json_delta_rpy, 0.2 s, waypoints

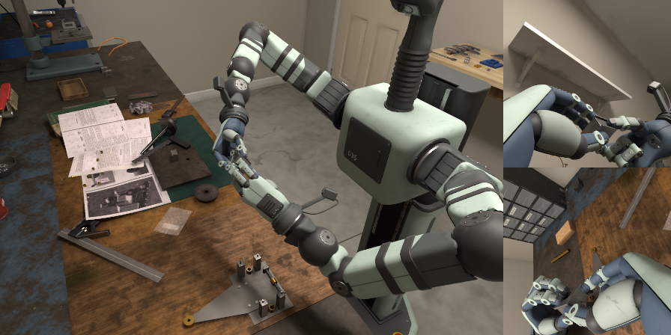R 486 7 1137, -1 100 0, 70 1 -71, 10, tips 14 23 104, 13 54 105, 6 38 53, -9 36 47. L 483 32 1137, 1 -100 -1, -71 0 -71, 11, tips 15 -29 105, 19 -54 104, 4 -53 102, -9 -33 55. Base. Camera 711 519 1544, -36 -71 -60, -90 45 0

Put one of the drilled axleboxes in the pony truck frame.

{"right": {"position": {"x": -0.3, "y": 0.1, "z": -0.4}, "rotation": {"roll": -0.7, "pitch": 0.1, "yaw": 0.0}, "grip": 0.00, "thumb": {"thumb_x": -0.5, "thumb_y": -0.5, "thumb_z": 0.0}, "index": {"index_x": 0.0, "index_y": 0.1, "index_z": 0.0}, "middle": {"middle_x": 0.0, "middle_y": -1.0, "middle_z": 0.9}, "ring": {"ring_x": 0.0, "ring_y": 0.0, "ring_z": -0.1}}, "left": {"position": {"x": 0.6, "y": 0.5, "z": 0.1}, "rotation": {"roll": 0.7, "pitch": 0.4, "yaw": 0.0}, "grip": 0.00, "thumb": {"thumb_x": 2.1, "thumb_y": -29.8, "thumb_z": -15.0}, "index": {"index_x": -1.5, "index_y": 12.6, "index_z": -4.5}, "middle": {"middle_x": 0.3, "middle_y": 12.7, "middle_z": -6.6}, "ring": {"ring_x": 0.0, "ring_y": 0.0, "ring_z": -0.1}}, "base": {"forward": 0.0, "left": -0.3, "turn_left": 0.0}}
